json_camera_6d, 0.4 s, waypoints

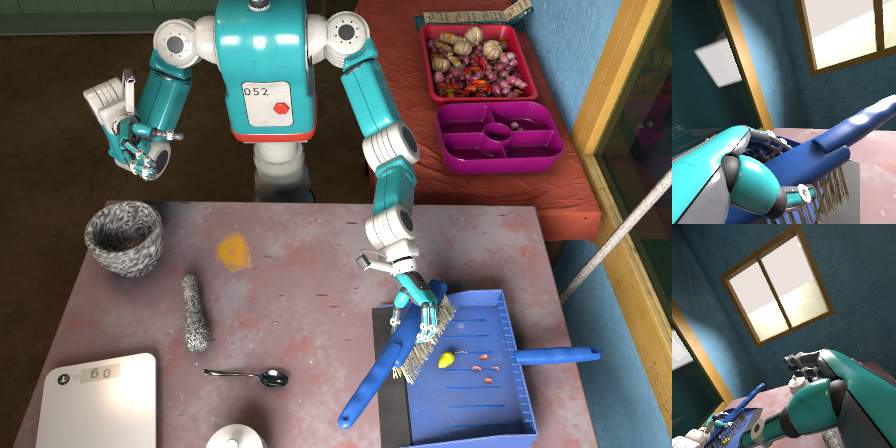R -247 -106 845, 94 31 -12, -30 64 -70, 63, tips 10 -8 81, 14 69 82, 3 70 83, -8 70 80, -19 69 68. L 107 162 859, -21 97 8, -75 -22 62, 31, tips 10 -7 82, 13 -48 83, 2 -48 83, -8 -44 80, -18 -57 72. Camera 860, -1 -65 -76
{"right": {"position": [-0.247, -0.106, 0.845], "rotation": [0.137, -0.702, -0.699, -0.303, 0.642, -0.704], "gripper": 0.063, "thumb": [0.010, -0.008, 0.081], "index": [0.014, 0.069, 0.082], "middle": [0.003, 0.070, 0.083], "ring": [-0.008, 0.070, 0.080], "little": [-0.019, 0.069, 0.068]}, "left": {"position": [0.107, 0.162, 0.859], "rotation": [-0.625, -0.073, -0.777, -0.751, -0.215, 0.624], "gripper": 0.031, "thumb": [0.010, -0.007, 0.082], "index": [0.013, -0.048, 0.083], "middle": [0.002, -0.048, 0.083], "ring": [-0.008, -0.044, 0.080], "little": [-0.018, -0.057, 0.072]}}

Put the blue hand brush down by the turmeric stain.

{"right": {"position": [-0.247, -0.106, 0.846], "rotation": [0.137, -0.703, -0.698, -0.303, 0.641, -0.705], "gripper": 0.063, "thumb": [0.010, -0.008, 0.081], "index": [0.014, 0.069, 0.082], "middle": [0.003, 0.070, 0.083], "ring": [-0.008, 0.070, 0.080], "little": [-0.019, 0.069, 0.068]}, "left": {"position": [0.014, 0.079, 0.925], "rotation": [-0.722, -0.285, -0.631, -0.440, -0.514, 0.736], "gripper": 0.016, "thumb": [0.013, -0.033, 0.076], "index": [0.013, -0.034, 0.079], "middle": [0.003, -0.040, 0.081], "ring": [-0.008, -0.042, 0.080], "little": [-0.018, -0.057, 0.072]}}
